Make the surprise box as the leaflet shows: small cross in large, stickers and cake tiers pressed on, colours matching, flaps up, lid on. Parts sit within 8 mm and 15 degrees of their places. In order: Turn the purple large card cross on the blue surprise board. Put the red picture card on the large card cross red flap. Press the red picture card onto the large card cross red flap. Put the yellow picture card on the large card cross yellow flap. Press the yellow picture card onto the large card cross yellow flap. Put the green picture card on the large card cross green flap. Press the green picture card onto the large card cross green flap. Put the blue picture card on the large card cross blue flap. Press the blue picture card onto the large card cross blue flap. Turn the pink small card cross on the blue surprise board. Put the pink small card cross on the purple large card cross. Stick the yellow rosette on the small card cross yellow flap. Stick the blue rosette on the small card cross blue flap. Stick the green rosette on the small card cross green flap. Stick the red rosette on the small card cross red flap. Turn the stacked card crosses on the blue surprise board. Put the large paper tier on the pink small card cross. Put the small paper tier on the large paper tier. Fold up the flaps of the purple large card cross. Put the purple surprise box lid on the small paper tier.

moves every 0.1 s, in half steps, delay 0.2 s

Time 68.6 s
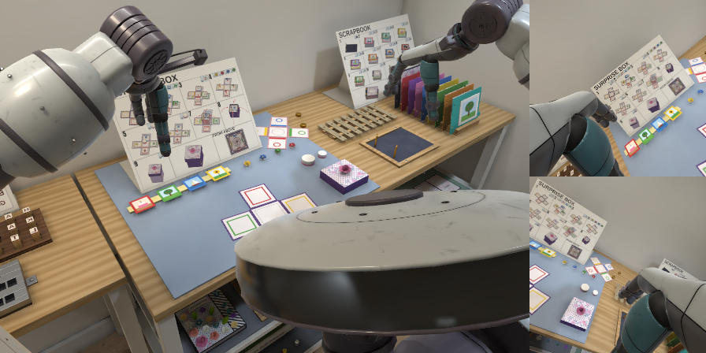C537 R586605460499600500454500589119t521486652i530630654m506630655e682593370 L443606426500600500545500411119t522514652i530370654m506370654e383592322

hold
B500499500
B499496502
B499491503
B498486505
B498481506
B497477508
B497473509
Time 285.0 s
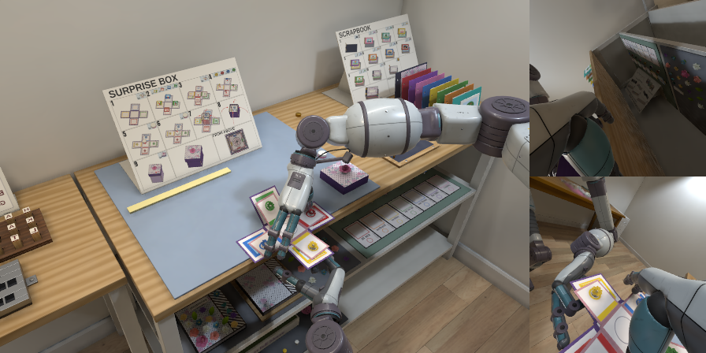C537 R518678425495600493454492412119t520455629i534661636m501661647e639616448 L524693415442500581419502442086t521514652i521370652m509445593e484704255

hold
hold
hold
hold
hold
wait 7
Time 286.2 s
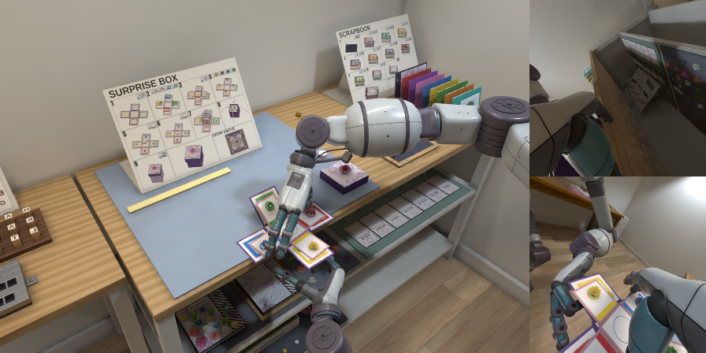C537 R518678425495600493453491412119t521455629i534661636m506661648e639616448 L524693415442500581419502442086t521514652i521370652m509445593e484704255

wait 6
R505514495
R507514493
hold
hold
hold
hold
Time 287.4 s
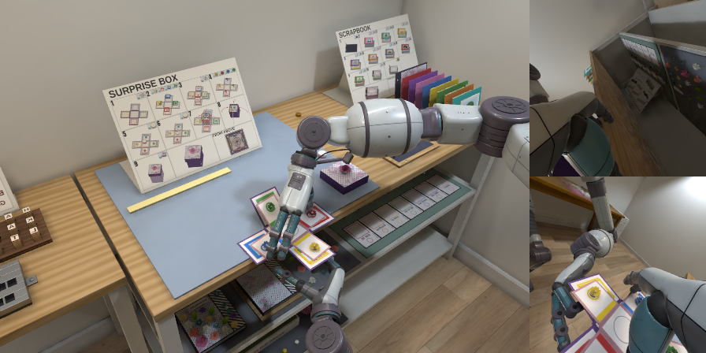C537 R518678424495600493453491412119t520455629i534661636m506661648e639616448 L524693415442500581419502442086t521514652i521370652m509445593e484704255

hold
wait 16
R502502500
R502488500
R502466500502500498500e502478500
R502444500m497505495e504468499
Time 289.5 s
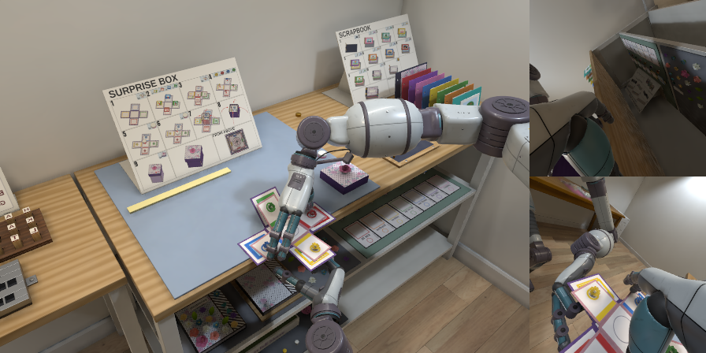C537 R519678424496600493453492412119t520455629i534661636m506660648e639615448 L524693415442500581419502442086t521514652i521370652m509445593e484704255

R500420500m497505496e502458498
R500412500m498504497e500460498
R500438500e500472498
R500478500e496488499
Re500500500
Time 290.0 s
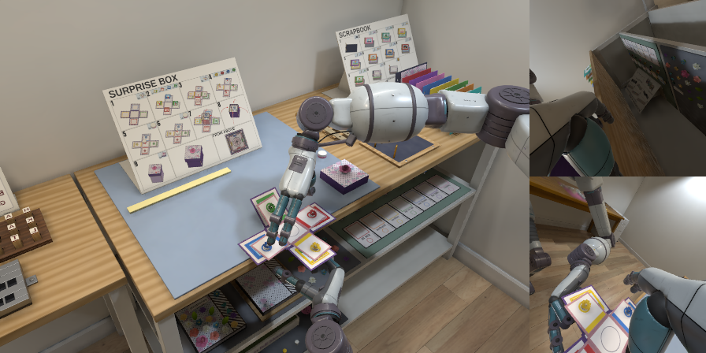C537 R519663424496600494453493412119t521456630i534661636m505661647e640608448 L524693415442500581419502442086t521514652i521370652m509445593e484704255

hold
hold
hold
hold
R500500500 L500500500
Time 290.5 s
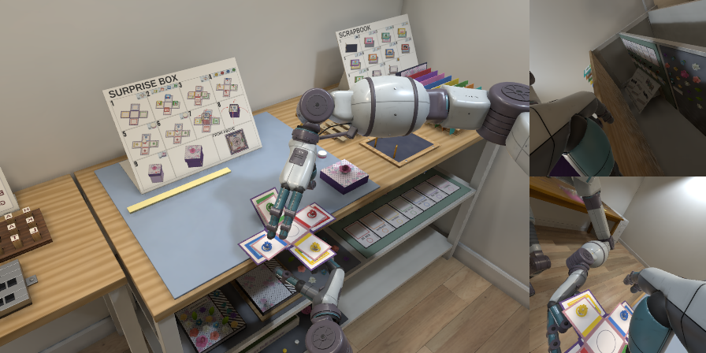C537 R519660424496600494453493412119t521456630i534661636m505661647e640607448 L524693415442500581419502442086t521514652i521370652m509445593e484705255

Le507492495
R500486500
R500466498
R500468498
hold
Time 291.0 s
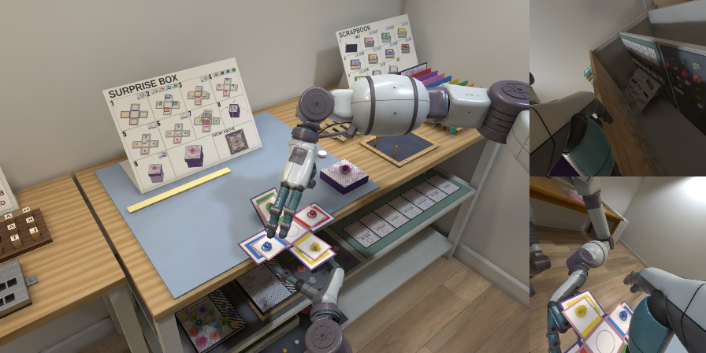C537 R519659424497600494453493412119t521456630i534661636m505661647e640605448 L524693416442500581419502442086t521514652i521370652m509445593e485703255

R500498502
hold
hold
hold
hold
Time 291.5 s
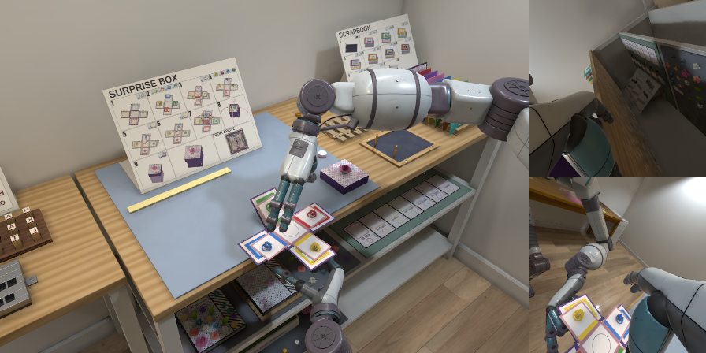C537 R519654424497600494453493412119t521456630i534661636m505661647e640604448 L524693415442500581419502442086t521514652i521370652m509445593e485704254

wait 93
Rt500502502i498497502m500494503
Rt502509509i494488508m500462508
Rt503517516i491480513m501414488
Rt498524518i490478512m502407455
Rt498521512i493482508m503437441
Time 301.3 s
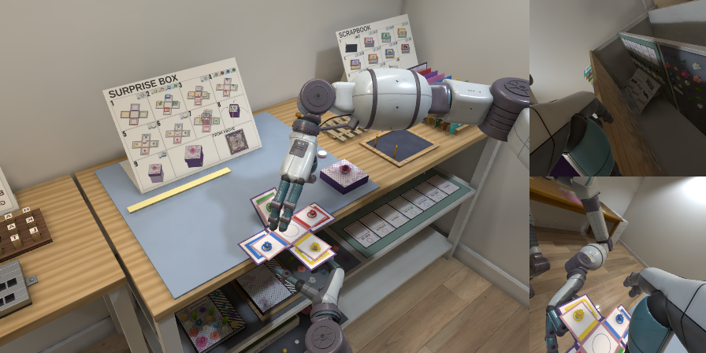C537 R519654424497600494453493412119t522460635i530653641m505636654e640604448 L524693415442500581419502442086t521514652i521370652m509445593e485704254

Rt500514506i497487505m502478457
Rt501507503
hold
hold
Rm500500499
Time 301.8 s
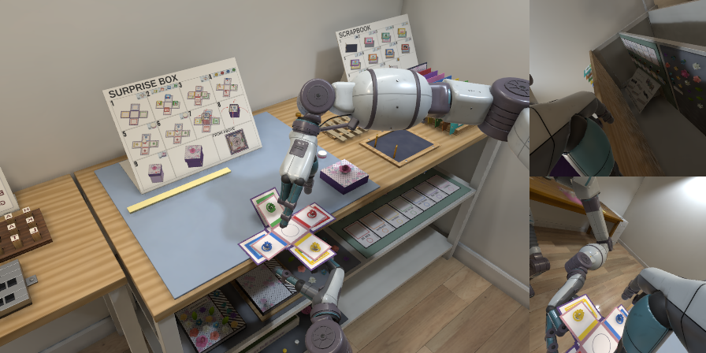C537 R519654424497600494453493412086t522485651i522630652m508555594e640604448 L524693415442500581419502442086t521514652i521370652m509445593e485704254

Rt500503501i500498501
R504500516500506500500t500509501i499489502
R510500543502516500500t500512501i500486502e524496501
R516498572502526500500t500512501i500485501e536494501
R519498592502534500500t500511500i500489500e540492500
R522498602502538498500t500511500i500489500e542490498
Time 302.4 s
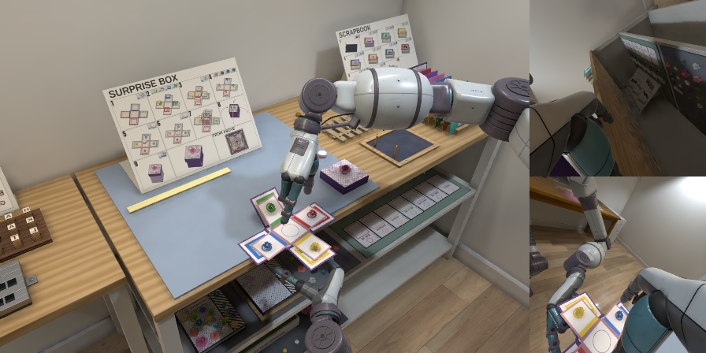C537 R520655428497600494449493414072t522495653i521619655m508555593e642604448 L524693415442500581419502442086t521514652i521370652m509445593e485704254

R523496606502540498500t500511500i500489500e538490499 Le504498497
R523498604504538497500t500511500i500489500e534490497
R523502606504538497500t500511500i500495500e532498498
R521494606504538499500i500495500e526492498 Le498500502
R523498606504540499500t500501500i500496500e522494499
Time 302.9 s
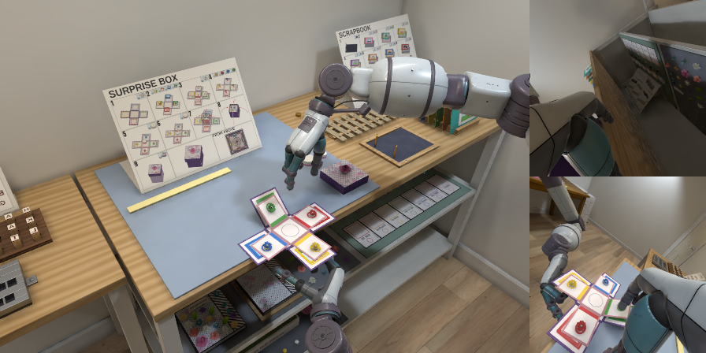C537 R525654453497600496425495434046t522511653i522601655m508555593e651602448 L524694415442500581419502442086t521514652i521370652m509445593e485704254

R521500604504540497500t500508499i501487498m500500497e516492498
R521494606504538497500t500501500i500499500m500500501e506490499
R521498604504538497500t500504500i500498500m500500501e502494500
R523500604504538497500t500498500i499506501e498492500
R519518594502534498500t500499500
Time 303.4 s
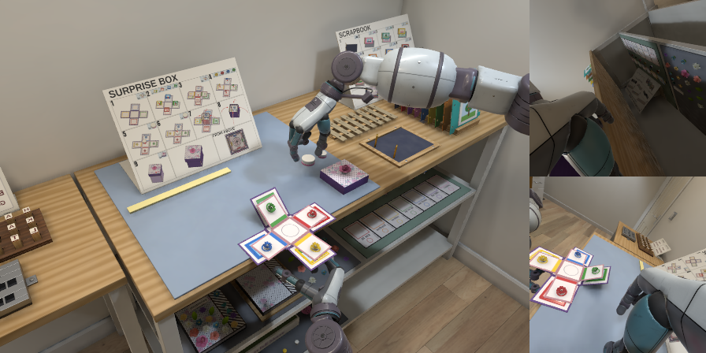C537 R530653480498600498407498463031t522521653i522590654m508554591e655600447 L524693415442500581419502442086t521514652i521370652m509445593e485704255

R515544579502528500500
R509566549502520500500
R503564524e502520502
R499544504
hold
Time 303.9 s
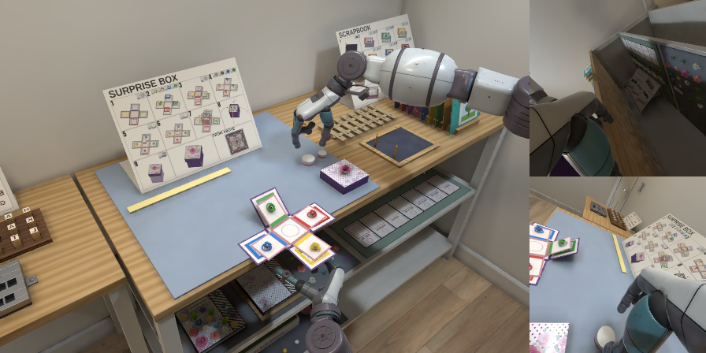C537 R535661501500600499401500489035t521520653i521596655m508554593e654603448 L524693415442500581419502442086t521514652i521370652m509445593e485704255

hold
R500500498
hold
L500500500
hold
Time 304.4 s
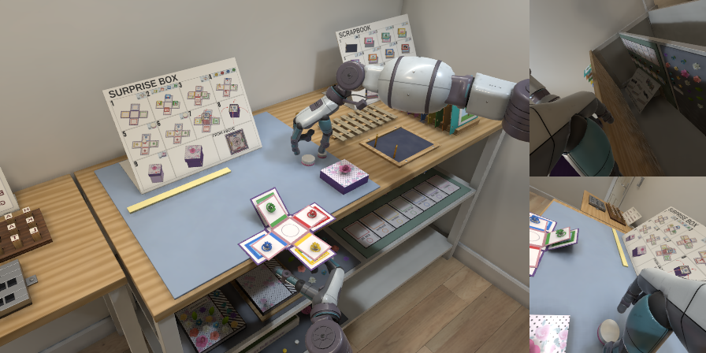C537 R534666502500600500400500490035t521520653i521596655m508554593e654605448 L524693415442500581419502442086t521514652i521370652m509445593e485704255

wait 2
R498522500
R498542500
R498550500
R498534500
R500518500
hold
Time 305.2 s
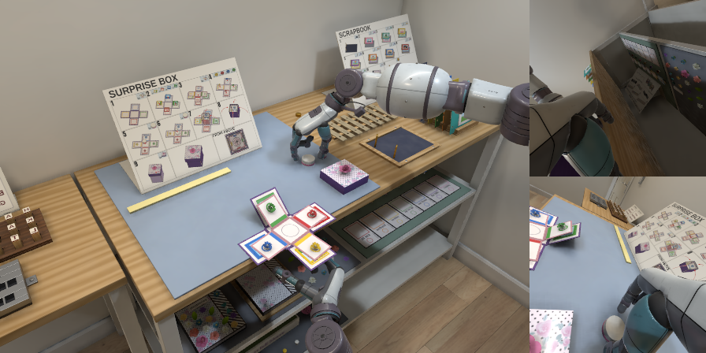C537 R534673502500600500400500490035t521520653i521596655m508554593e654608448 L524693415442500581419502442086t521514652i521370652m509445593e485704255

R500506500
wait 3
Ri500501500
R500502500t500504500i501497500
R500496500t500505500i501495500
R500494500t500505500
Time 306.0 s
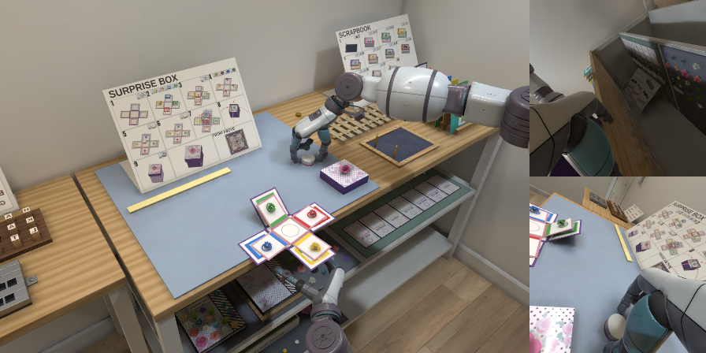C537 R534674502499600500400499490035t521520653i521596655m508554593e654609448 L524693415442500581419502442086t521514652i521370652m509445593e485704255

Rt500504500i500495500
Rt500504500i500495500
Ri500495500
Rt500504500i501495500
Rt500499500i501495500
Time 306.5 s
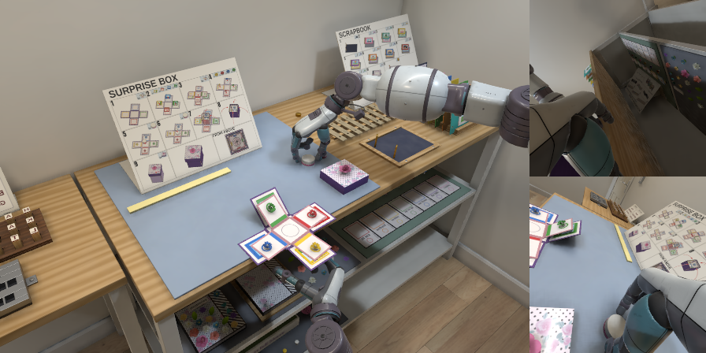C537 R534673502500600500400500490025t522526653i522589655m508554593e654609448 L524693415442500581419502442086t521514652i521370652m509445593e485704255

Rt499500500i500499500
Rt500504499i500496499m500500499
Rt501510498i501492498m500499496
Rt501513498i501489498
Ri501490498m500500496
Ri501489498m500500496
Rm500500496
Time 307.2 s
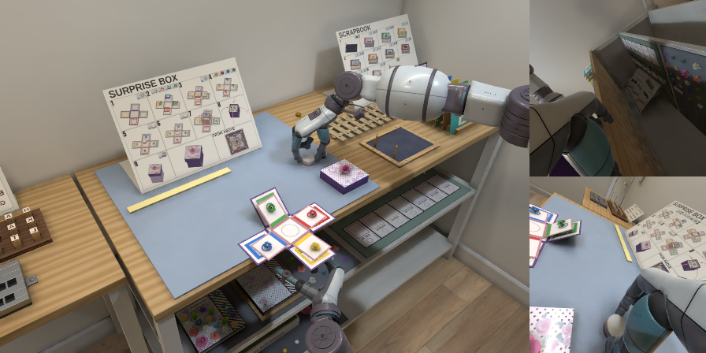C537 R534673502500600500400500490021t522528653i523585654m509554591e654609448 L524693415442500581419502442086t521514652i521370652m509445593e485704255

Rm500500496
Rm500500496
hold
Rt501511498m500500496
hold
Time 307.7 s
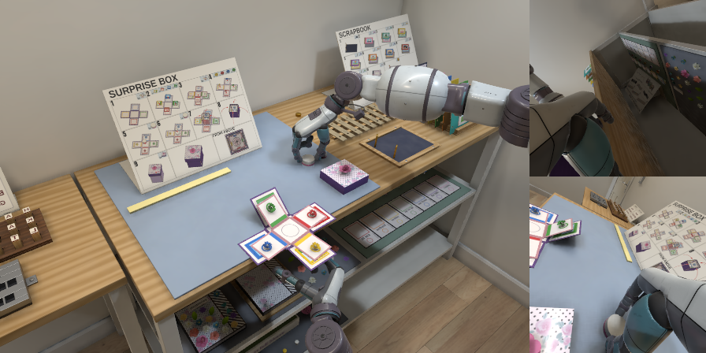C537 R534673502500600500400500490020t522529653i523585655m509554584e654609448 L524693415442500581419502442086t521514652i521370652m509445593e485704255

hold
Rm500501498
hold
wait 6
R500476500e496482501
R500450500
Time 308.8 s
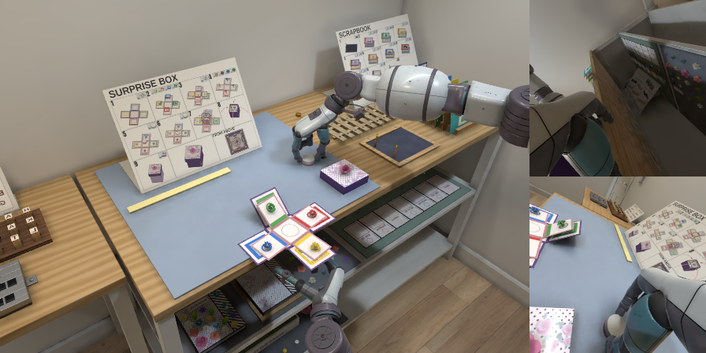C537 R534673502500600500400500490021t522529653i523585655m509555579e654609448 L524693415442500581419502442086t521514652i521370652m509445593e485704255

R499416496
R500408486500498498500e507458493
R500420454500492498500e517460494
R499452417500486498500e531470494
R499482393500484500500e542484494
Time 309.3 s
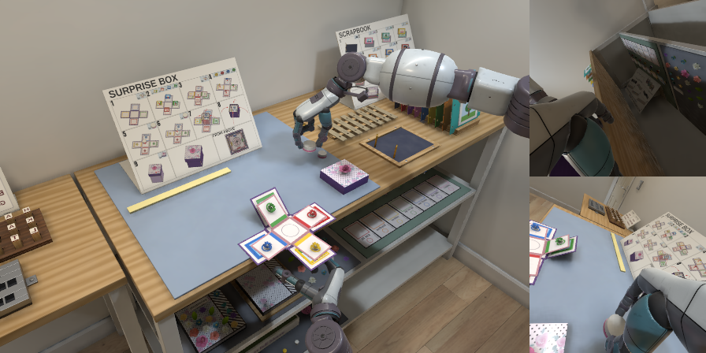C537 R534657500500600500401500489021t522529653i523585655m509555579e654602447 L524693415442500581419502442086t521514652i521370652m509445593e485704255

R500494387500482500500e538492495
R500500383498482500500e534496495
R498504383498482500500e526498496
R498502383498482500500e523492495
R496502383498482500500
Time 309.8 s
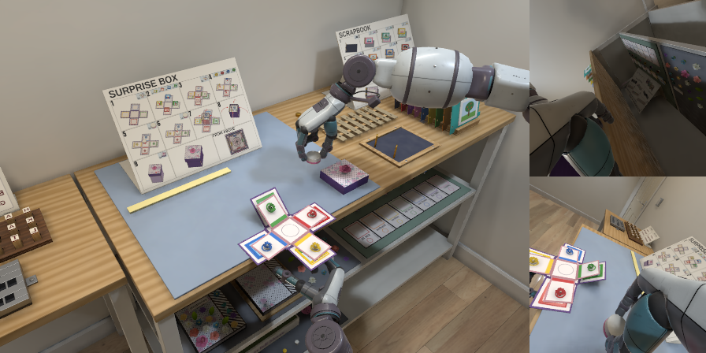C537 R534653476500600501403500476021t522529653i523585655m509555579e663597446 L524693415442500581419502442086t521514652i521370652m509445593e485704254

R488504383498484498500
R476508386498486498500e486496502
R459518395498490500500e466490503
R442524403498492500500e448490505 Le500500500
R432536415498496500500e432500507
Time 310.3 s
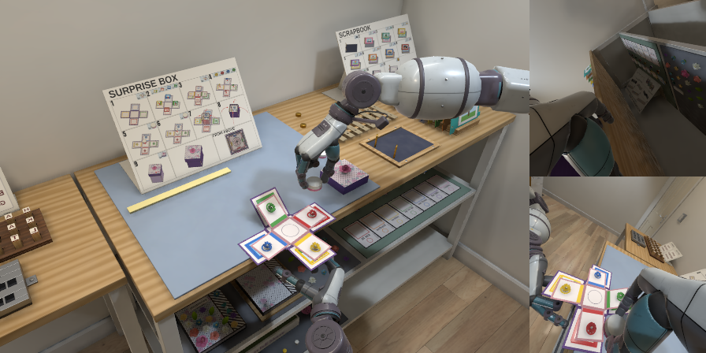C537 R531654444500600501407501462021t522529653i523585655m509555579e665595445 L524693415442500581419502442086t521514652i521370652m509445593e485704254

R429534425e430498506
R453550450e450510505
R474548475e472514504
R493534495e494514503
Re502508502
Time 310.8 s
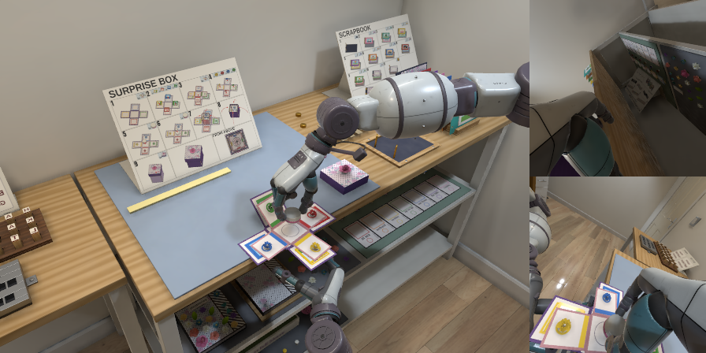C537 R516663426501600500408501460021t522529653i523585655m509555579e651594446 L524693415442500581419502442086t521514652i521370652m509445593e485704254

hold
hold
hold
hold
hold
hold
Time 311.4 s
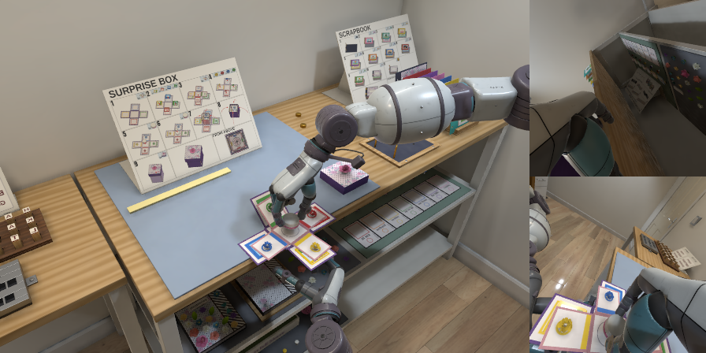C537 R516666425500600500408500460021t522529653i523585655m509555579e650596447 L524693415442500581419502442086t521514652i521370652m509445593e485704254

hold
R498514500
R498528500
R498532500
R500526500
R500522500e496502501
R500520500
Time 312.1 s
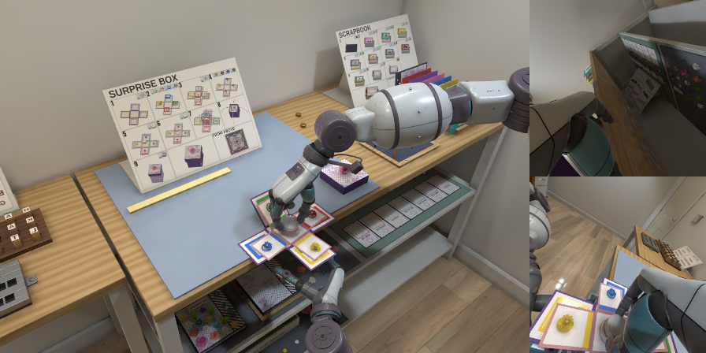C537 R516670425500600500408500460021t522529653i523585655m509555579e649598447 L524693415442500581419502442086t521514652i521370652m509445593e485704254

hold
R500510500
hold
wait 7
R500500500
R500490500
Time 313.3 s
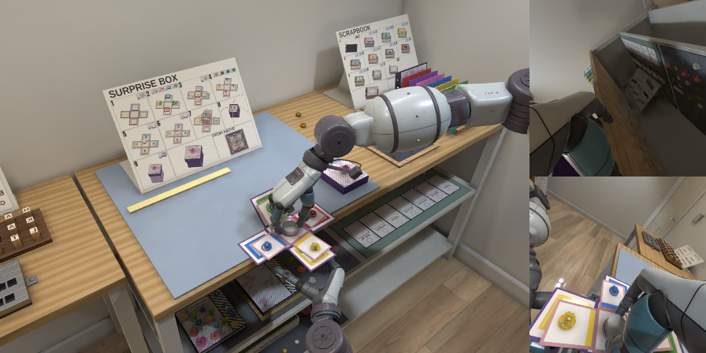C537 R516673425500600500408500460021t522529653i523584655m509555579e649599447 L524693415442500581419502442086t521514652i521370652m509445593e485704255

R500484500500504500500
R498480500500508500500
R496486501500514500500
R494496503500518500500
R496510501500514500500
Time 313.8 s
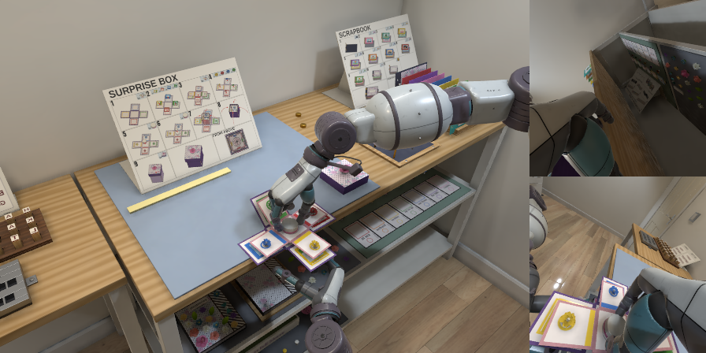C537 R515670425500600500407500463021t522529653i523584655m509555579e649597447 L524693415442500581419502442086t521514652i521370652m509445593e485704255

R498518500e496494499
R500522500
R500520502
hold
hold
